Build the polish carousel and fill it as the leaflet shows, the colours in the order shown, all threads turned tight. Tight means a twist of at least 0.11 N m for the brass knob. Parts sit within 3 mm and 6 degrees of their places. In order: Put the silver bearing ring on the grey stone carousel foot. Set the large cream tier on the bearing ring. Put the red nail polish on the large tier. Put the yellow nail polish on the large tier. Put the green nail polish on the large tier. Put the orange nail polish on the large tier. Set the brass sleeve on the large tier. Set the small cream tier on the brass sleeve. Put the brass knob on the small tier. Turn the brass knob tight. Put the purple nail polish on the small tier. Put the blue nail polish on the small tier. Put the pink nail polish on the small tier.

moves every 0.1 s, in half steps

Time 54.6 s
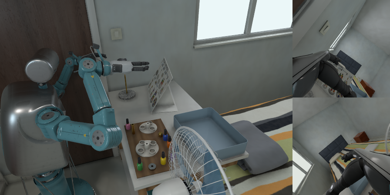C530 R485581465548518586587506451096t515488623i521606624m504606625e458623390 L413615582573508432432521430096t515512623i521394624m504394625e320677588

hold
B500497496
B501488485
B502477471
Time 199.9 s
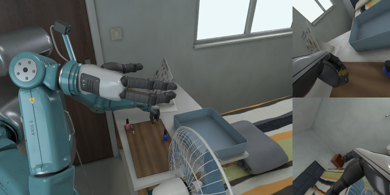C530 R502543340584518550550506414096t515488623i521606624m504606625e448600307 L503684498501600500450500414021t515472624i524437626m506436625e423653500

L454464599500478502500
L454464597500478502500
L454464597500480500500
L454464599500480500500
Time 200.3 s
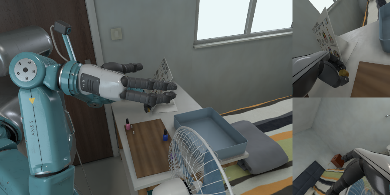C530 R502543340584518550550506414096t515488623i521606624m504606625e448600307 L494677518501600500463500407021t515472624i524437626m506436625e416650511

L454464599500478502500
L456464599502478502500e473476548
L454466597502480500500e471474546
L454464597500480500500e471474542
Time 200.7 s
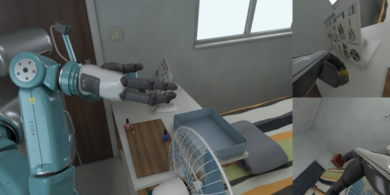C530 R502543340584518550550506414096t515488623i521606624m504606625e448600307 L485671537500600500476500403021t515472624i524437626m506436625e410646521

L454464597500480500500e475472538
L456464599500478500500
L456464599500478500500
L454464599502480500500
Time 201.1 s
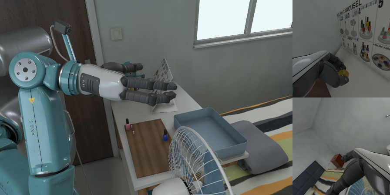C530 R502543340584518550550506414096t515488623i521606624m504606625e448600307 L476663557500600499491499400020t515472624i524437626m506436625e405640528

L454464597502480500500
L454464597502480502500
L454464597500478502500
L454464597500478500500t502487496i498508497
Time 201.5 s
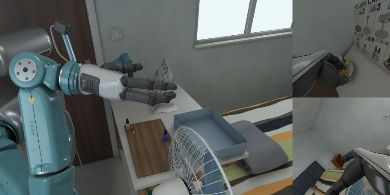C530 R502543340584518550550506414096t515488623i521606624m504606625e448600307 L465655581500600499508499400020t515472624i524437626m506436625e403633534

L454464599502480500500
L454464599502482500500e498450526
L458472591502482500500e504450522
L465484577502482500500
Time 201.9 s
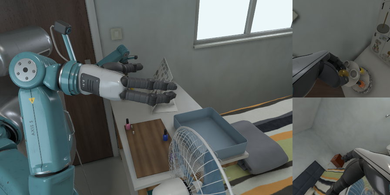C530 R502543340584518550550506414096t515488623i521606624m504606625e448600307 L456648601500600499522499403020t515472624i524438625m506436625e403623539

L475498556502486500500
L487510530
L496512510
L500510502
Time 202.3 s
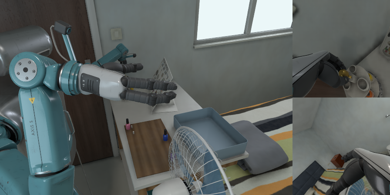C530 R502543340584518550550506414096t515488623i521606624m504606625e448600307 L452649609500600499528499404020t515472624i524438625m506436625e404620540

L502504500
hold
hold
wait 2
L502502498502500500500
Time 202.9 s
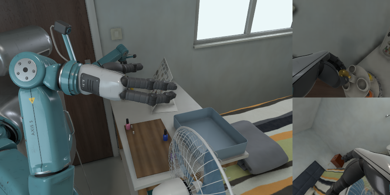C530 R502543340585518550550506414096t515488623i521606624m504606625e448600307 L452650609500600500528500404020t515472624i524438625m506436625e404620540

L502506498504500502500
L504508498504500502500
L504508498504500502500
L504508498
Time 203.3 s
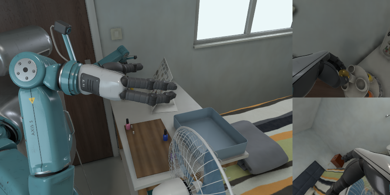C530 R502543340585518550550506414096t515488623i521606624m504606625e448600307 L453651609499600503528503404020t515472624i524438625m506436625e404622539

L502508498
L500508498
L500510500
L500510500
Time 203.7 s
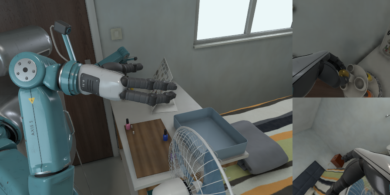C530 R502543340584518550550506414096t515488623i521606624m504606625e448600307 L453653608499600503528503404020t515472624i524438625m506436625e404623539

L500508500
L500504500
hold
hold
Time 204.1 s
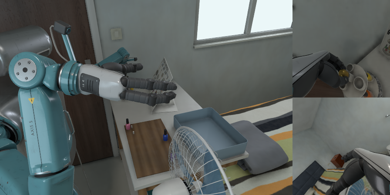C530 R502543339585518550550506414096t515488623i521606624m504606625e448600307 L453654608499600503528503404020t515472624i524438625m506436625e404623539

L502502498500542500500e466524499
L500502498500584500500t502489497i499507498m501505498
L498500498500602500500
L498500498500602500500
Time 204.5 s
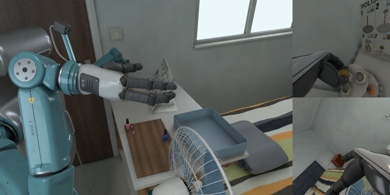C530 R501543340584518550550506414096t515488623i521606624m504606625e448600307 L453654608500600503482503402021t515472624i524437625m507435625e393627539

L498500498500598500500
L498500498500592498500
L500500498500586500500
L500500498500582500500t501491498i499506498m500505498
